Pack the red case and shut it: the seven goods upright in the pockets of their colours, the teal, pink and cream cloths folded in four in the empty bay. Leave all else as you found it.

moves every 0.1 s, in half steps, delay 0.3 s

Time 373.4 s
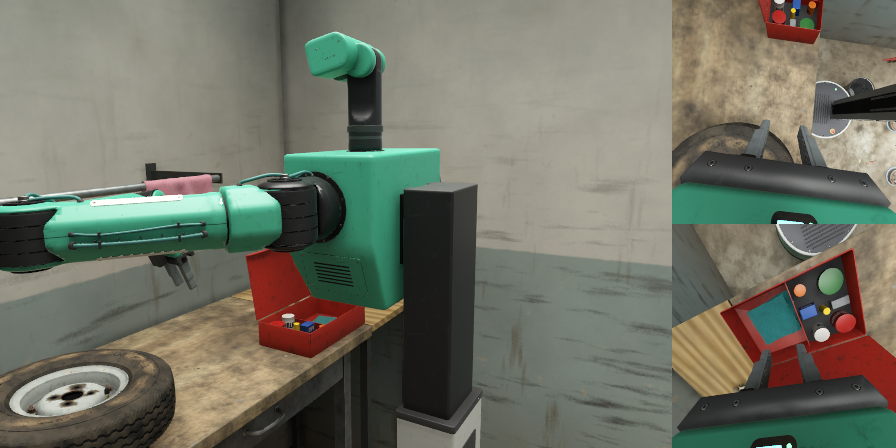C510 R481610661500600508427505432037e571545680 L407591555524592532581499441042e382539445

R467404471490528500500 L496424515497498500500
R457410468491530498500 L493426515497498500500
R451414465491530498500 L493426515499498502500
R449416464491530498500 L493424518
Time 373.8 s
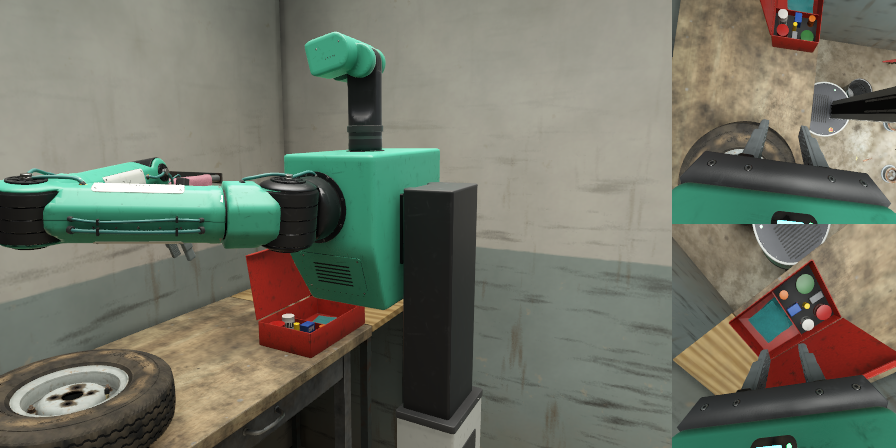C510 R476588657500600500416500446042e566540682 L406574558522592531582500442045e381530449

R449414464491530498500e422466504 L494424521499498502500
R449414464491530498500e425462501 L494426521499496502500e500458531
R448414463490530500500e426460497 L492426519
R448416463490532500500 L492426519499498502500
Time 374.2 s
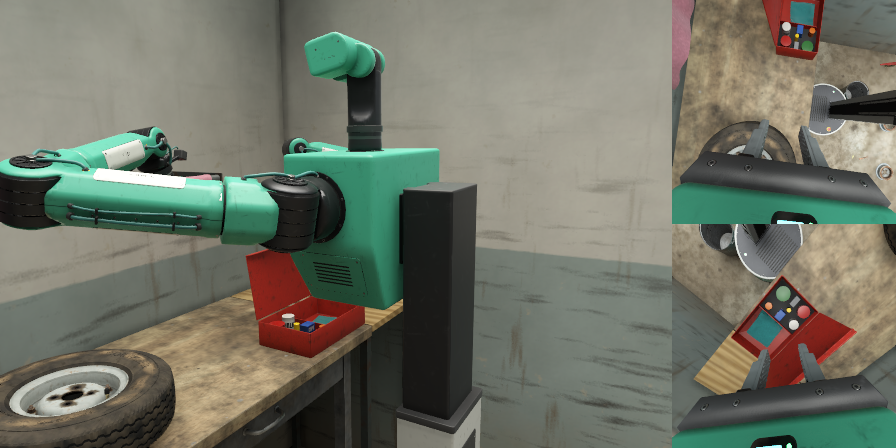C510 R466569649501600493406499467042e551536684 L404558562521593530582500443045e380523455

R448416463491532498500 L491428521499496502500
R445418466491530498500e439440484 L486430527
R440422467490530500500e442434479 L479436532500498500500
R431428470489532501500 L471446539
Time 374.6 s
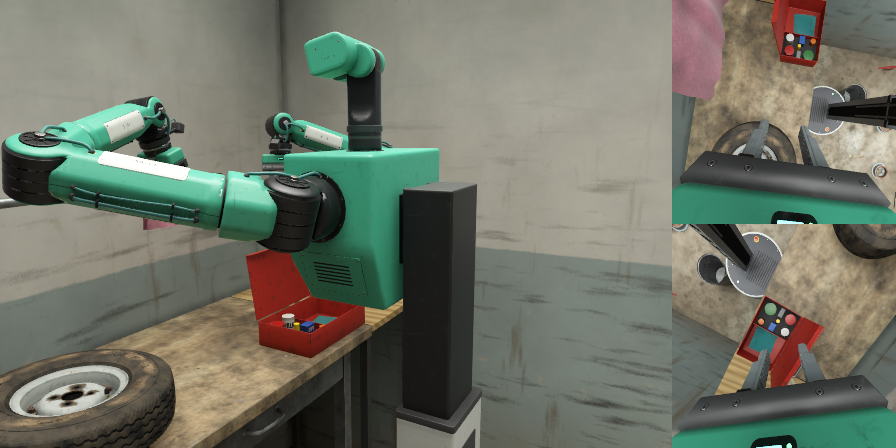C510 R456552643500599487401498487042e535527684 L402544567520594529583500445045e380514462

R422440476487534503500 L465454546
R413452484489534504500 L459466551
R408460487489534504500 L454474553
R405468490488532506500 L452486554
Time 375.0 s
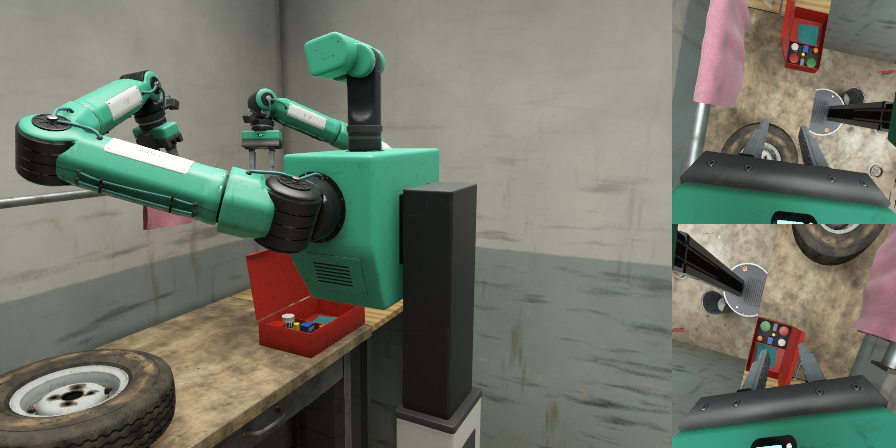C510 R441533635497598479401500514042e522515679 L397528575519594529584500447045e381508471

R406478496489530507500 L450498552
R406498509493526505500e439492471 L449510551
R412518524499518502500 L452520546
R429522525502512501500 L461520535
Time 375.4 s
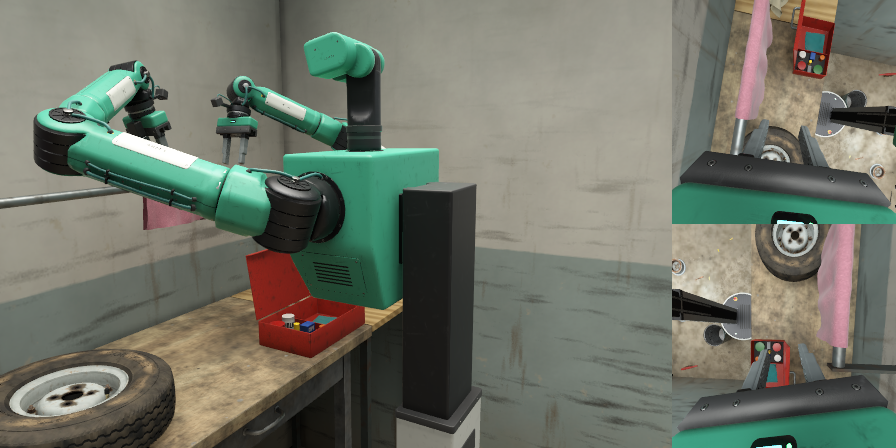C510 R420524632489595471408501538042e508510674 L386523587519594529584499446045e382505484

R454520519502508501500 L474514523
R481510508 L491504511
hold
hold
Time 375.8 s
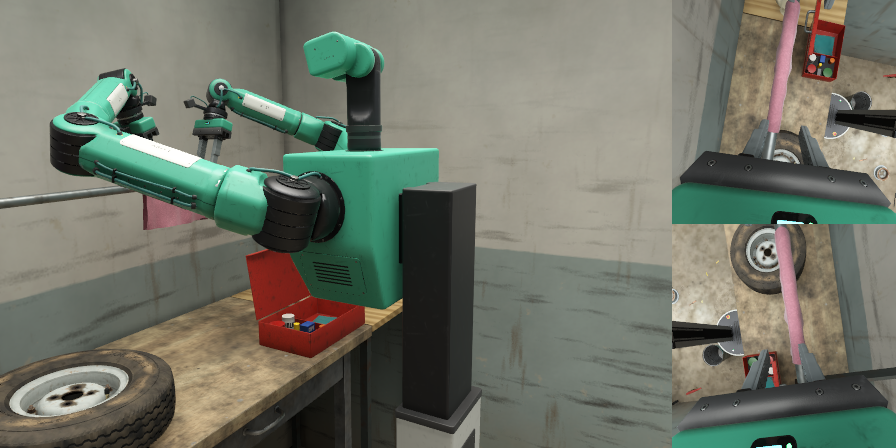C510 R401526635483594471415501552042e496509668 L375526597519594529584499446045e382507495

R503498500
L500498497
hold
hold
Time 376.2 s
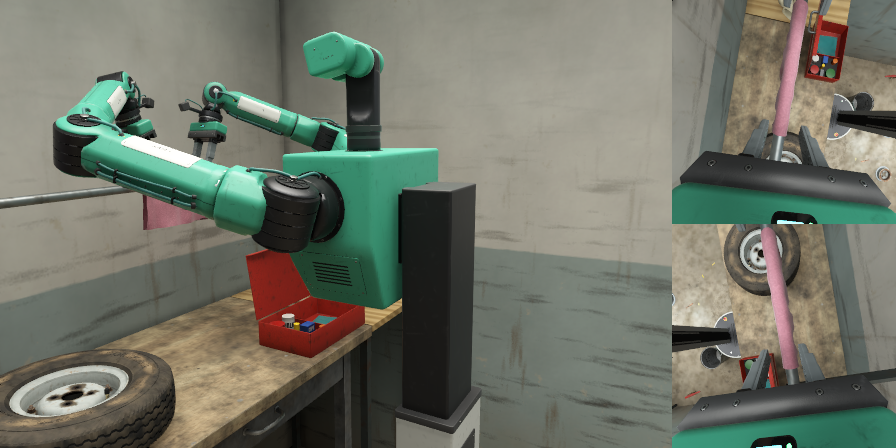C510 R398527636482594471415501553042e494510667 L374527599519594529584500446045e382507496

hold
hold
hold
R505498497 L504496498
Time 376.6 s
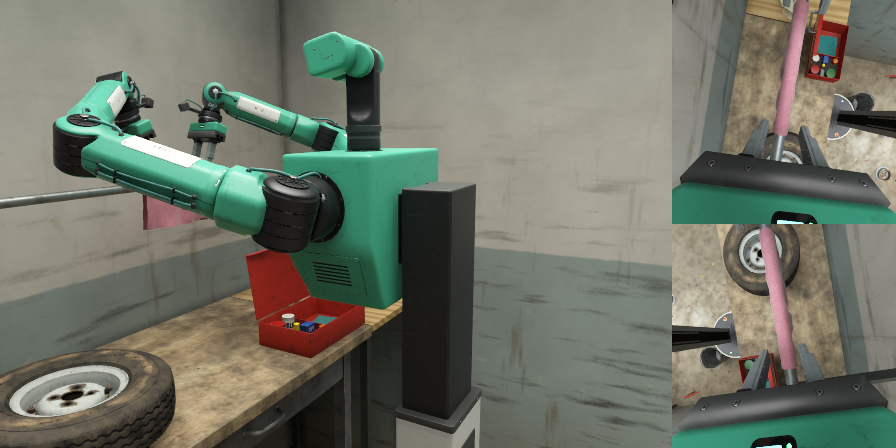C510 R398527637482594471415500553042e494510667 L374527598519594529585500447045e382507496

R505498497 L504496498
hold
hold
R503506500 L504508498
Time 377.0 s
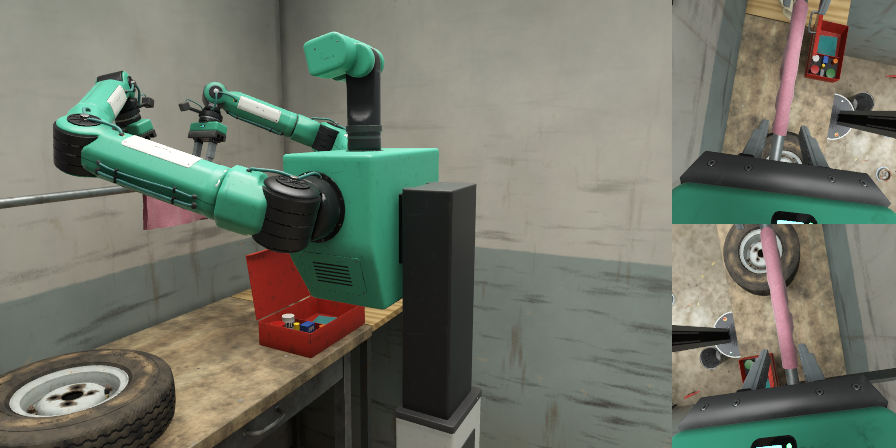C510 R398527637482594471415500553042e494510667 L374527598519594529585500447045e382507496

R503518500 L503520500499500502497e500504503
R503530500 L503530503
R503536503 L503536505
R502538504 L503540505
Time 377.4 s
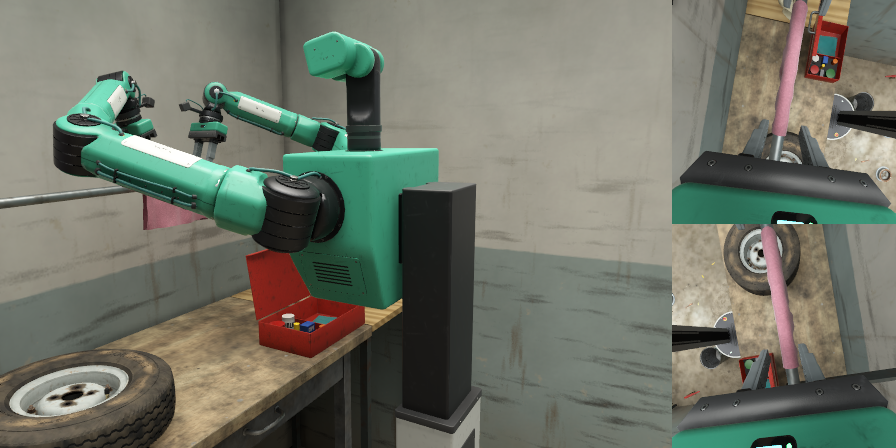C510 R398527637482594471415500553042e494510667 L374527598519594529585500447045e382507496

R503538503499502502500 L502538504
R503528500 L502530504
R503518500 L504520501
R504508498 L504508498
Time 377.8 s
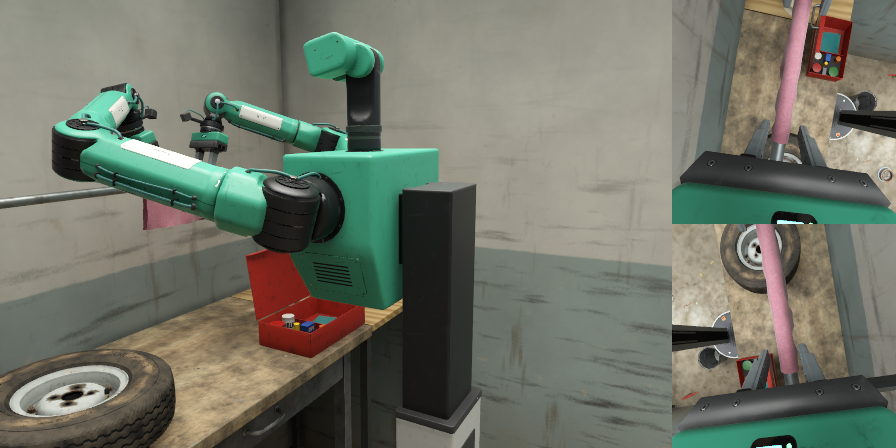C510 R398534637482594471415500553042e495514669 L375534600518594529584500446042e381510496

hold
hold
hold
R501498498
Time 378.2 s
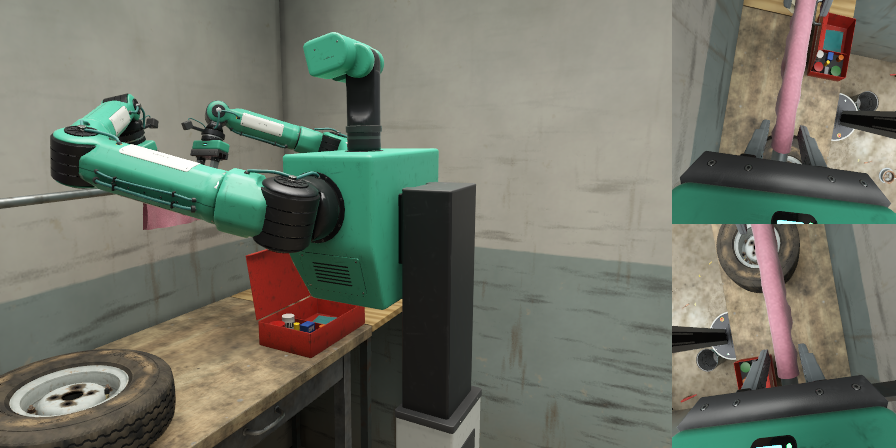C510 R398540638481594471416500554042e497517671 L375540601518594528584500446042e381512496

hold
R498498499 L501500498
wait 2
L501498498
hold
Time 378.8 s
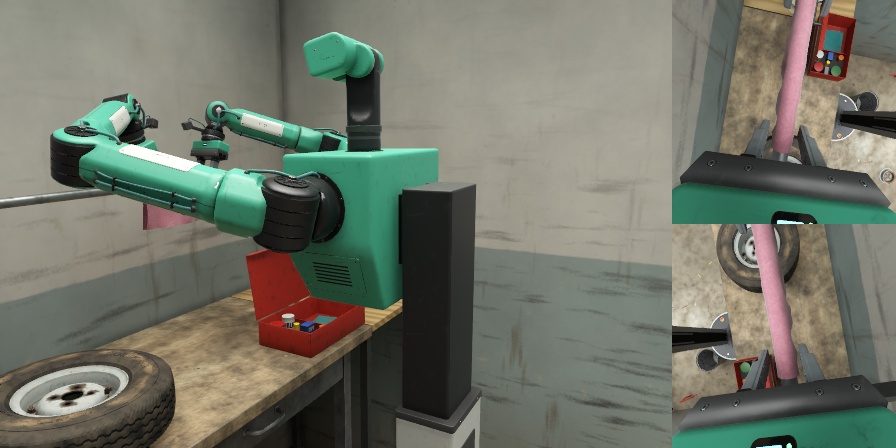C510 R398540638481594471416500554042e496517670 L375540601518594529585500447042e381512496

R503498497502500501496 L501498498500500500496
hold
R503498497500500500496
hold
R501498498500500500496
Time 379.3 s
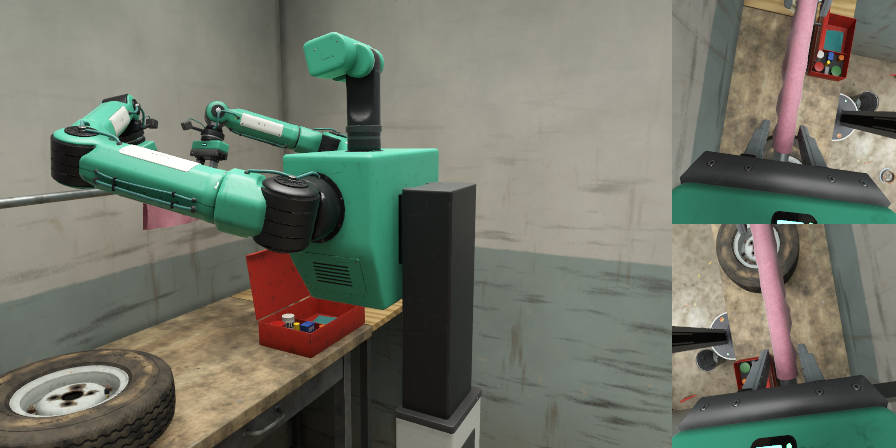C510 R398540638481594471416500554038e496517670 L374541601518594528585500447042e381513496

L504498498500500500496
R504498498500500500496
L503498497500500500496
R503498497500500500496
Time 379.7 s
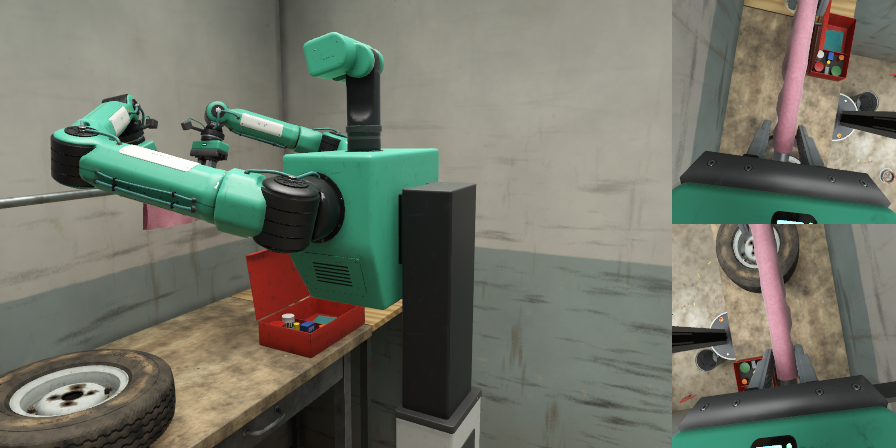C510 R398540638481594471416500554030e496517670 L374541601518594528585500447038e381513496

L503498497500500500496
R504498498500500500496
L501498498502500501496
R503500497500500500496
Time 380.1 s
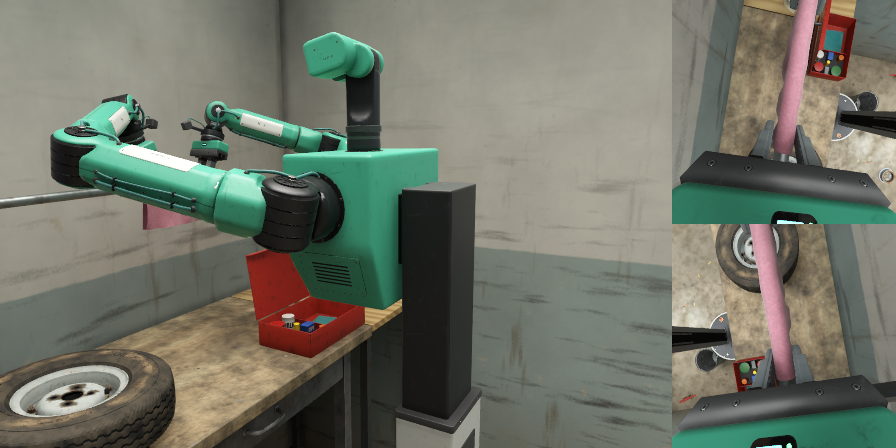C510 R398540638481594471416500554024e496517670 L374541601518594528585500447030e381513496

L501498498500500500496
hold
hold
hold
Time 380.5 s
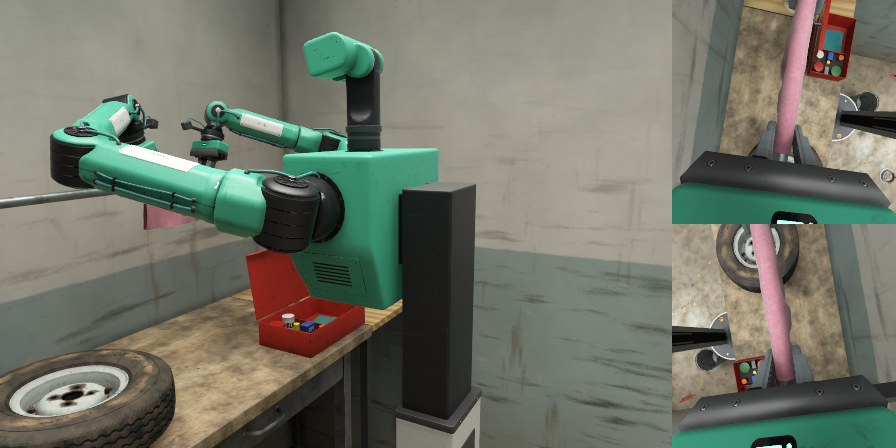C510 R398540638481594471416500554024e496517670 L375541601518594529584500446024e381513496

hold
R503498497 L501496498
R503496497 L501494498
R503494497 L501492498
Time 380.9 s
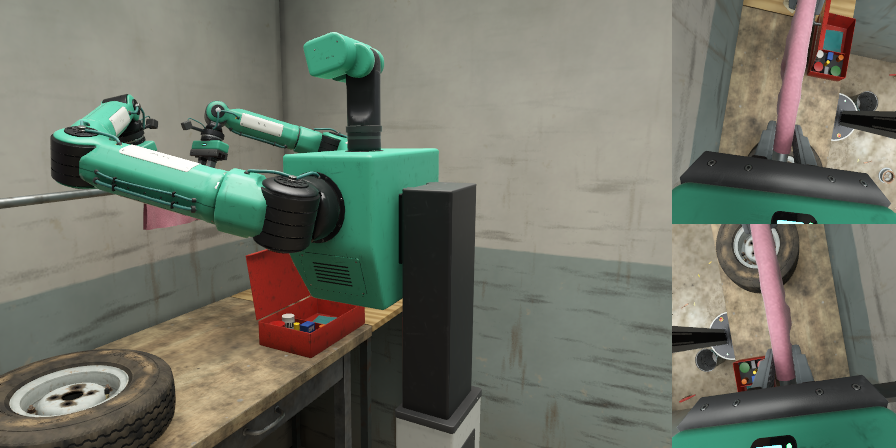C510 R398540638481594471416500554024e496517670 L375541601518594528584500446024e381513496

R503490497 L501488498
R503488497 L501486498
R503486497 L501486498
R504486498 L501486498
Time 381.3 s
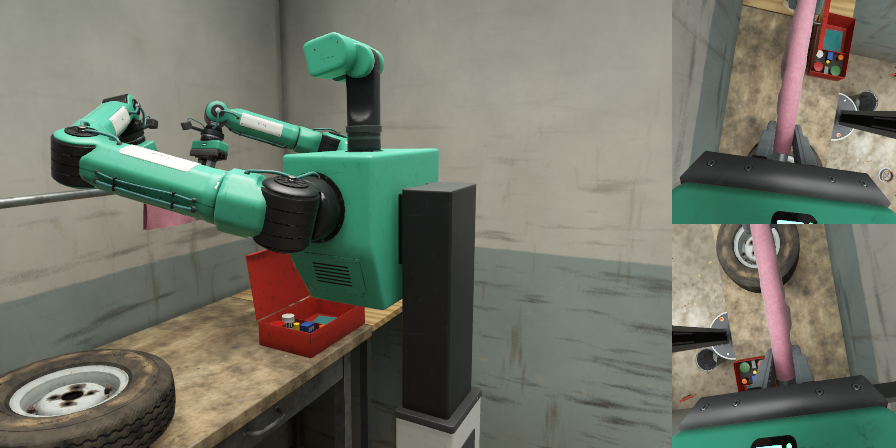C510 R398540638481594471416500553024e496517670 L375540601519594528584499446024e381513496

R504486498 L501484498
R504484498 L501482498
R504486498 L501480498
R504488498 L503484497
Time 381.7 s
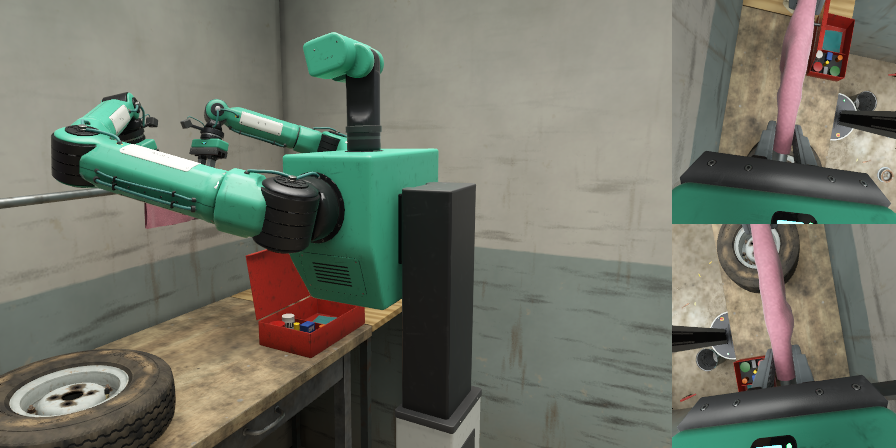C510 R398539638481594471416500553024e496517670 L375539601519594528584499447024e381512496

R503488497 L503486497
R503488497 L501488498
R503488497 L501488498502500501506
R504488498 L501490498
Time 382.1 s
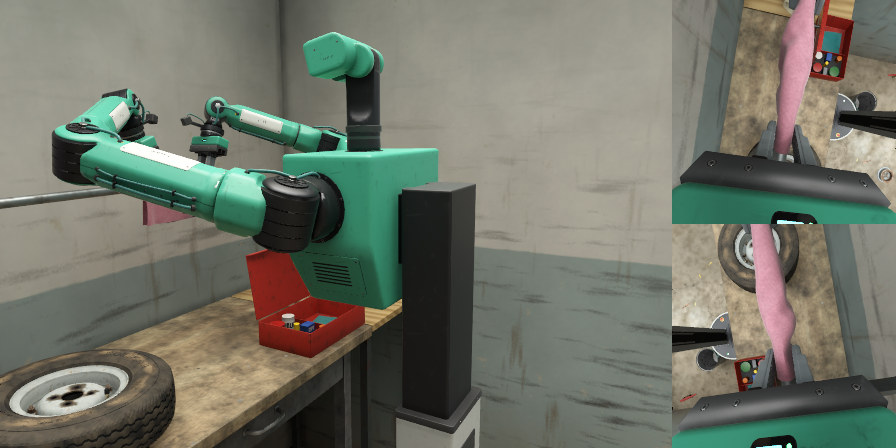C510 R398537638481594471416500554024e496516670 L375537601518594528585499447024e381511497

R504488498 L501492498500500500506
R501488498 L503494497500500500506
R501486498 L503494497500500500506
R501490498501500498496 L503494497500500500506
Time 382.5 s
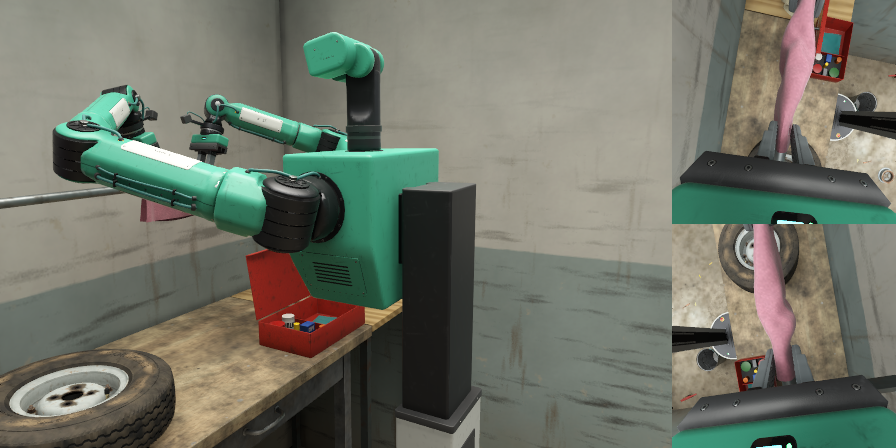C510 R398536638481594471416500554024e496515669 L375535601518594529585500447020e382510497

R501496498501500498496 L501492498500500500506
R503494500 L501492498500500500506
R504494498500500500496 L503492500500500500506
R504492498 L504492498500500500506
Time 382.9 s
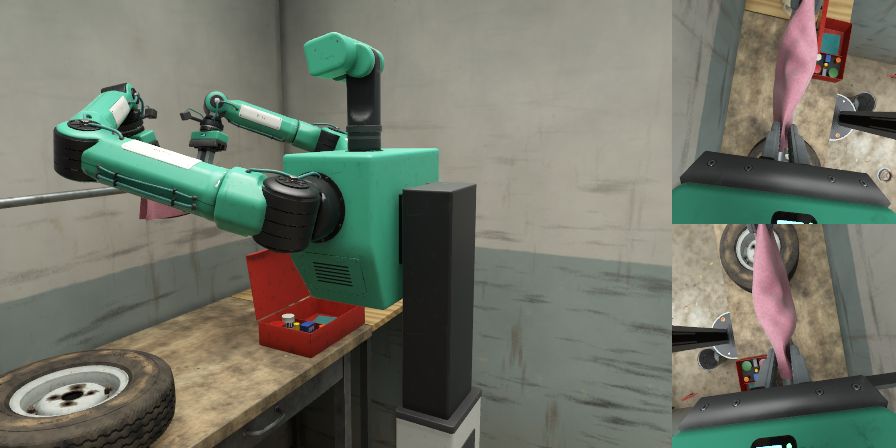C510 R398533638481594471416500554019e495514669 L374534601518594529585500447013e382510497

R501492498502500501497 L503490497500500500506
R501488498 L503488497500500500506
R503486497500500500497 L503486497500500500506
R503486497 L503486497
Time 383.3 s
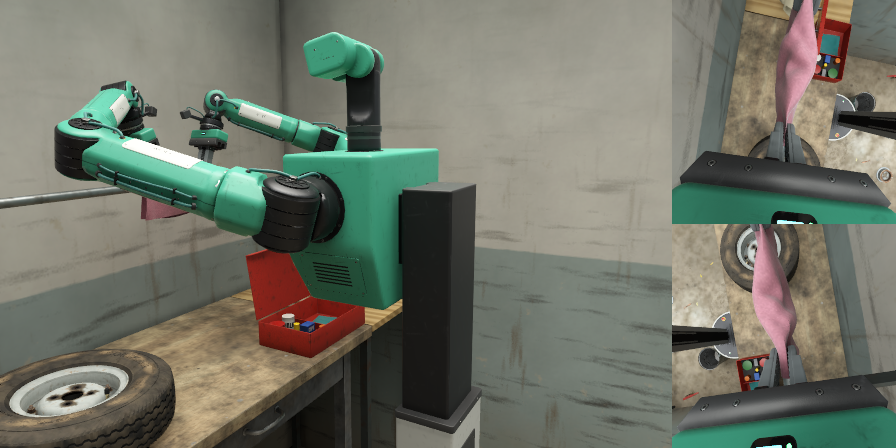C510 R398532638482594471416500554010e495513668 L374532601519594529585500447003e382509497

R503486497500500500497 L503486497502500501506
hold
hold
R503498497500500500506 L501498498
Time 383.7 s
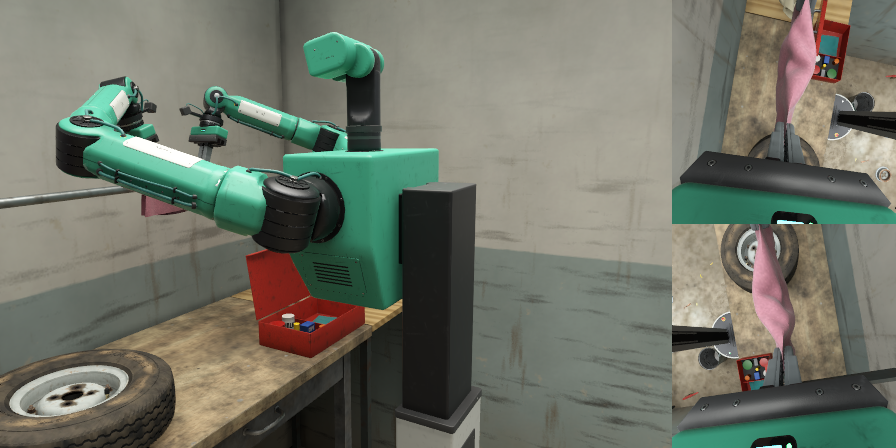C510 R398530638482594471416500554003e494512668 L374530601519594529585500447003e383508498

hold
hold
hold
hold
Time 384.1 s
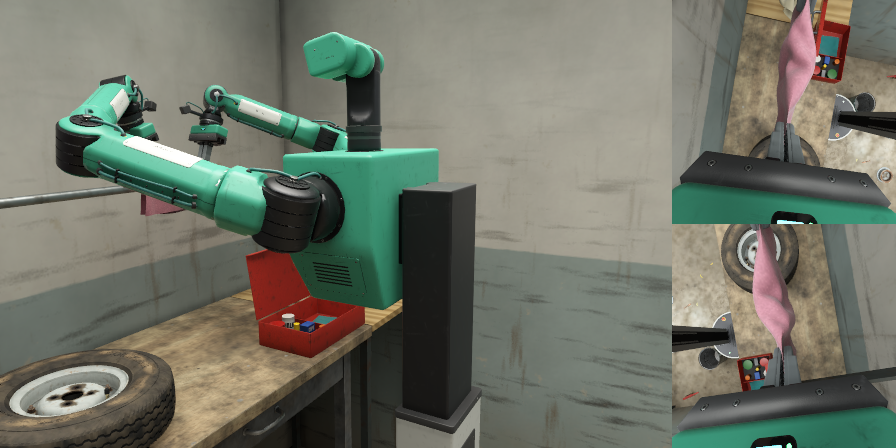C510 R398529638482594471416500554003e494512668 L374529601518594529585500447003e383507498

hold
hold
hold
hold
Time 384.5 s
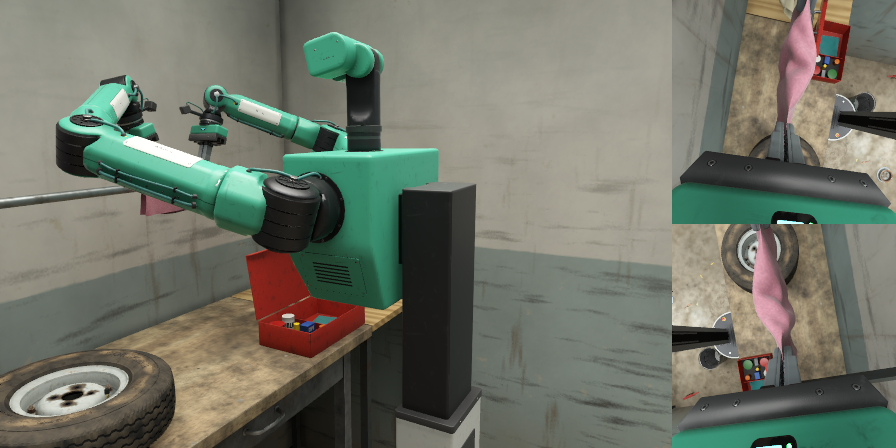C510 R398529638482594471416500554003e494512668 L374529601518594529585500447003e383507498

hold
hold
hold
hold
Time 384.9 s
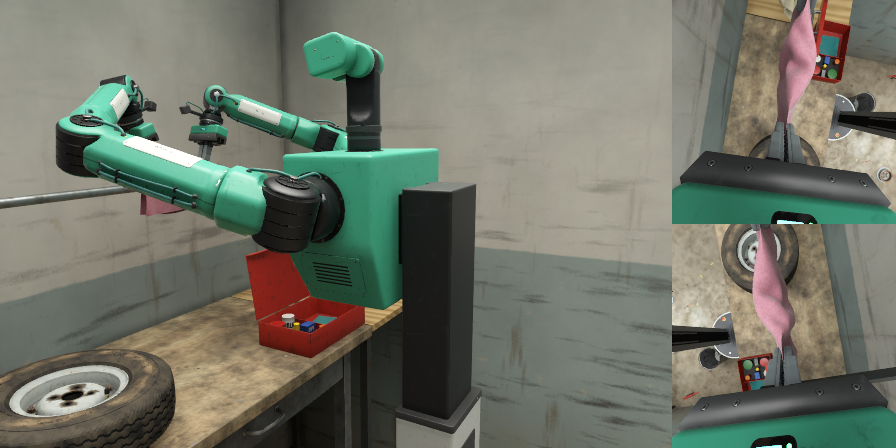C510 R398529638482594471416500554003e494512668 L374529601518594529585500447003e383507498

hold
hold
hold
R503484500500500500492 L503484497500500500492
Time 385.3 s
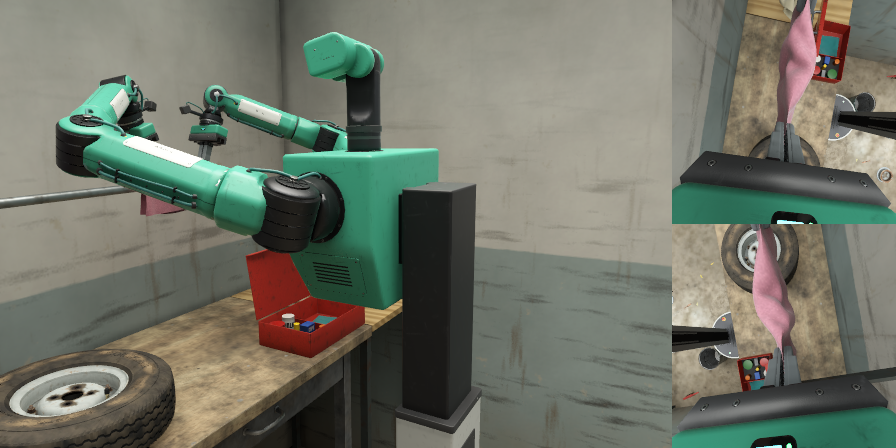C510 R398529638482594471416500554003e494512668 L374529601518594529585500447003e383507498

R503468500e492480488 L503468497
R503452497 L505452497
R504442495 L504442495
R505438497 L504438495
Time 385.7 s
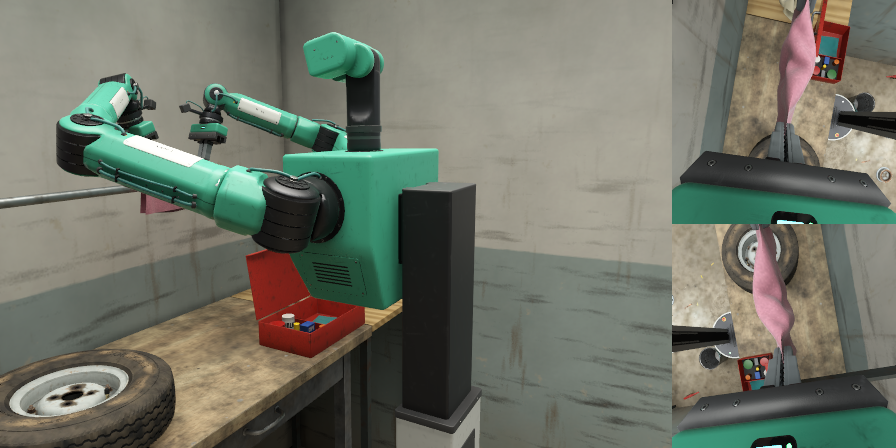C510 R398527639482594471416500554003e494511667 L374527601518594529585500447003e383507498

R505438497 L504438495
R512440492 L510442490
R522444482 L522444482
R540454466 L541454469
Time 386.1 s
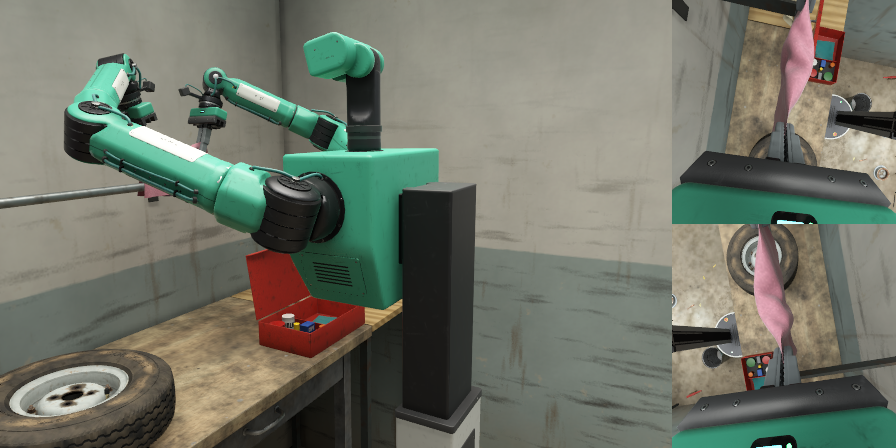C510 R398515638482594471416500554003e493505664 L374515600518594529585500447003e386501501

R555470454 L556468453e499482460
R564494446 L564494443
R565518442 L565518442
R560544445e540522530 L560544445
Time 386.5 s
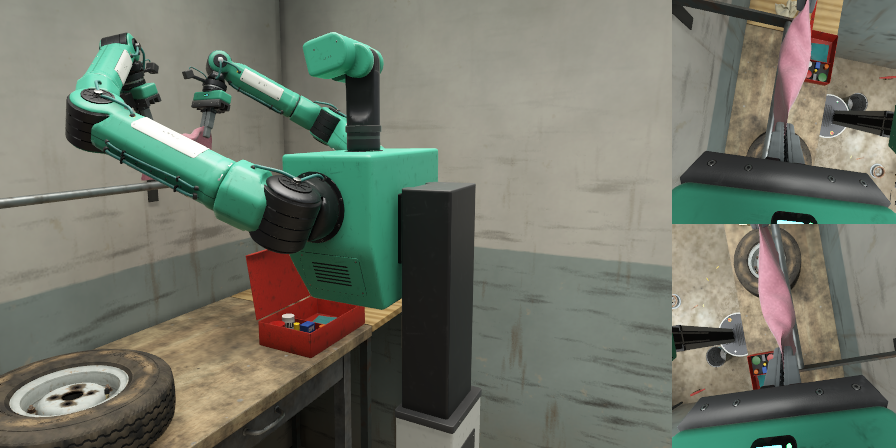C510 R404505634482594471416500554003e494499662 L380505596518594529585500447003e388496500

R554560449 L554560449
R554568449 L553568450
R554568446 L554568449498500499500
R554570449 L554570449
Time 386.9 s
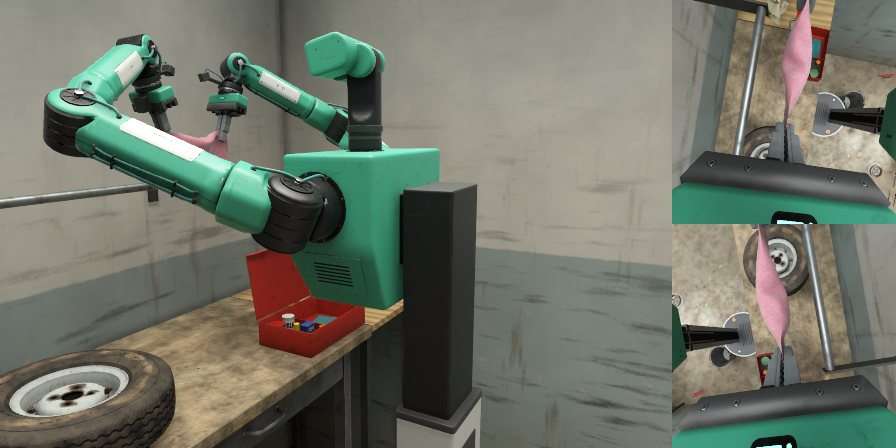C510 R416508623481594472416499554003e503501668 L392508585517594529585501447003e385497485

R552572452 L550572451e492532450
R544580458498500499500 L542580457498500499500e492534455
R536584465497500497500 L536584465498500496500e492538465
R532588467 L531588468
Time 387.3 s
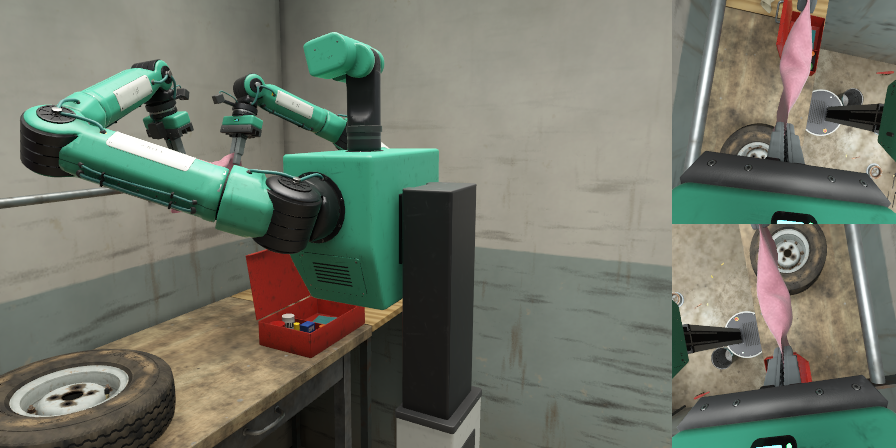C510 R428524612481594472416500554003e511508674 L404524574518594529585500447003e382505472

R531588468497498497500e511534512 L531588468497500497500
R532590467498498496500 L532590467497500497500
R535586466 L534588468
R535588466498500499500 L534588468498500496500
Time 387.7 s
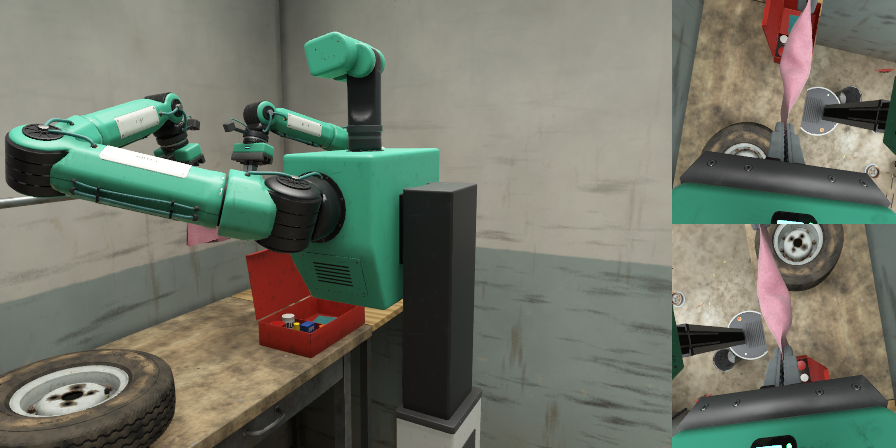C510 R437545603483594470416501554003e515515678 L413545565520594528585498447003e381512463

R534586468497500497500 L532588467e499540476
R531586468498500496500 L531588468497500497500e499536479
R531588468498500496500 L531588468e499540482
R532588470 L531588468498500496500e501542480
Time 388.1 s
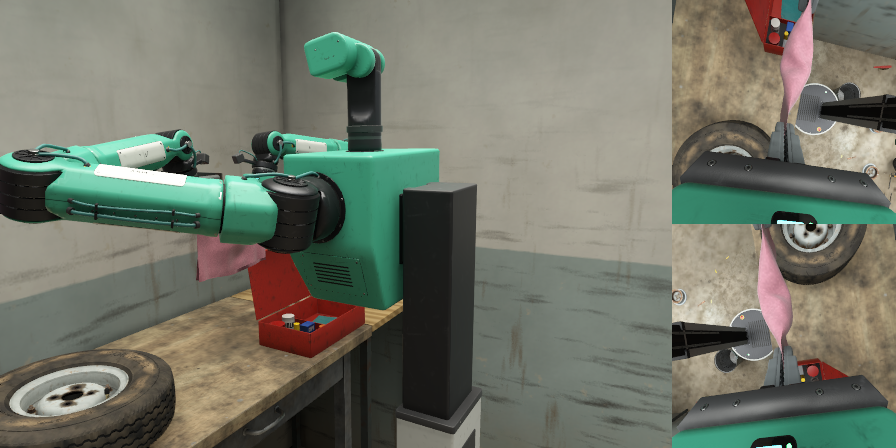C510 R443565596485594469415504553003e516523680 L420565559522594526585495447003e380522457

R531586471497500497500 L531588471498500496500
R530582473498500496500 L529584474498500496500
R530582475497500495500e491542498 L527582476498500496500e501530493
R527580476497500495500 L526582477495500496500
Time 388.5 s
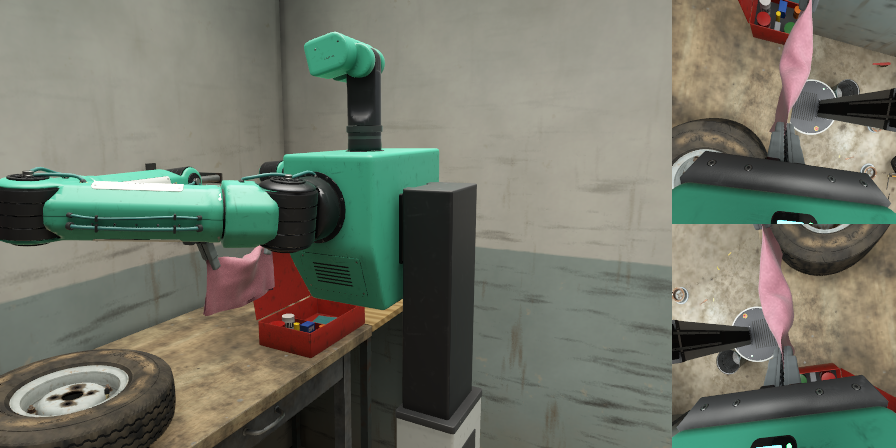C510 R450585590487594468416507553003e515532680 L426584552524594525584492447003e380530452

R527582476498500496500 L527582476495500496500
R529582477498500496500 L527582476497500495500
R528580479497500495500 L526580477497500495500
R526580477497500495500e497550495 L527582476498500496500
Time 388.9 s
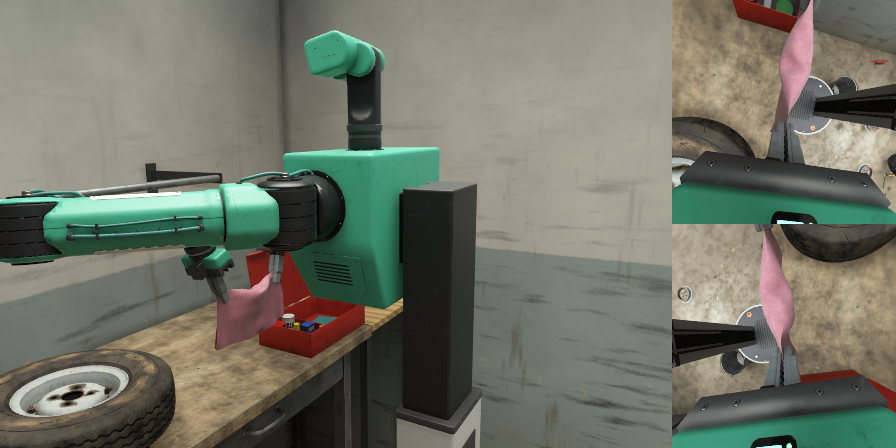C510 R455601585490593466416511553003e513542680 L431601547527594523584489447003e380538450

R526578477495500496500e495546491 L526580477498500496500
R522562482497500497500 L521562481497500497500
R516540487 L513540487497500497500
R511520493 L508520493
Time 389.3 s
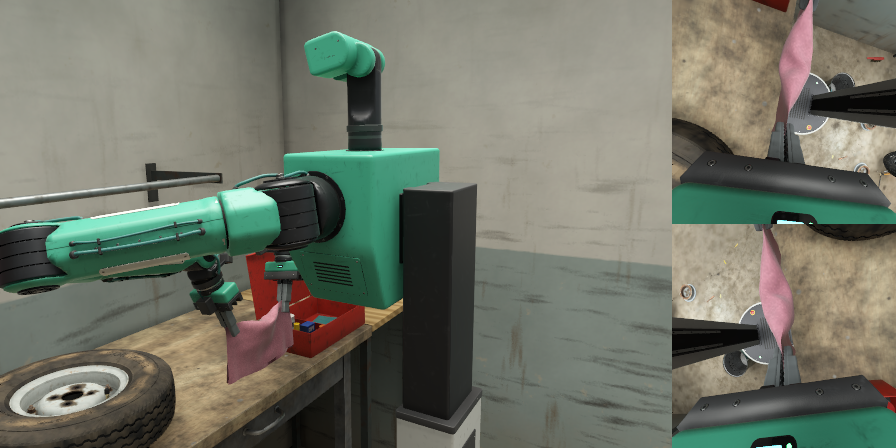C510 R461622580494593463416515553003e512554678 L437622542531593521583484447003e381549449

hold
L503498500
hold
hold
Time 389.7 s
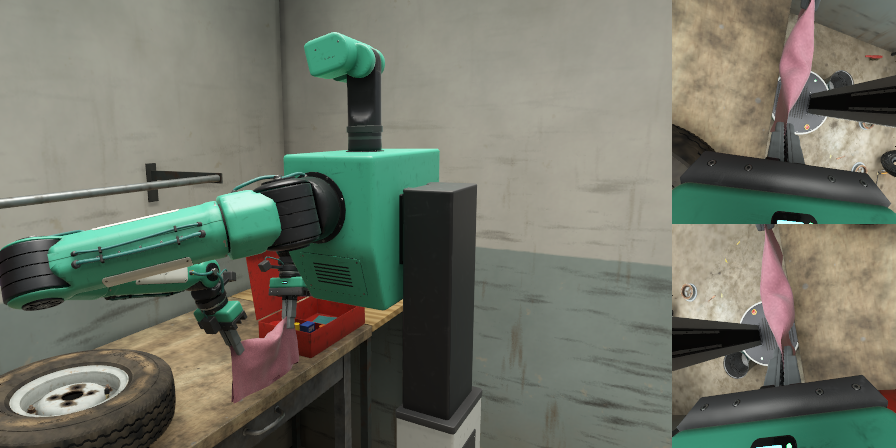C510 R464630577495593462416517552003e512560677 L440630540532593520583482447003e382555448

hold
hold
hold
hold
